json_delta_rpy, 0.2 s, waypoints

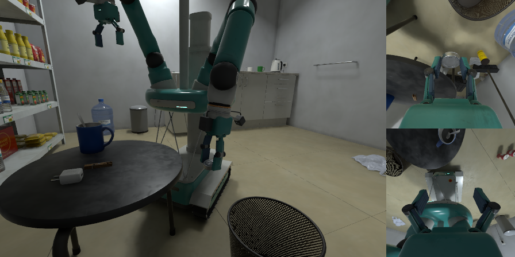R 475 -95 841, 0 0 -100, 0 -100 0, 96. L 549 344 497, 8 -9 -99, 55 84 -3, 43. Camera 989 493 709, -88 -41 -25, -42 91 1

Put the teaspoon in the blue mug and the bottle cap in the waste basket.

{"right": {"position": {"x": -0.2, "y": 0.0, "z": 0.1}}, "left": {"position": {"x": -23.7, "y": 41.2, "z": -25.8}, "rotation": {"roll": 1.2, "pitch": 1.0, "yaw": 5.1}, "grip": 0.35}}
